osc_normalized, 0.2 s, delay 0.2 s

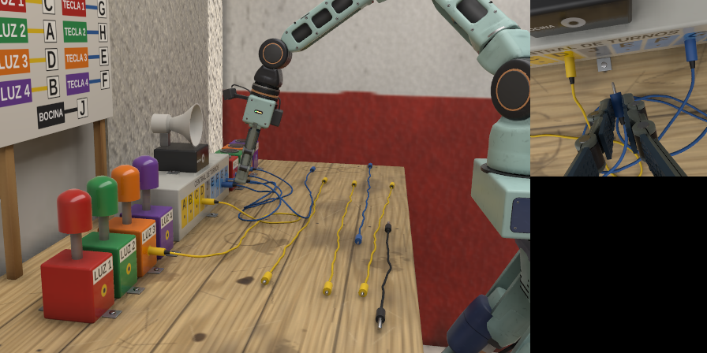R 585 -227 899, 25 3 -97, 7 -100 -2, 12. Base. Camera 348 1149 1205, 13 -97 -22, -99 -14 1

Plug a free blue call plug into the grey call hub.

[0.088, -0.011, -0.064, 0.004, 0.000, -0.031, 1.00, 0.000, 0.000, 0.000]
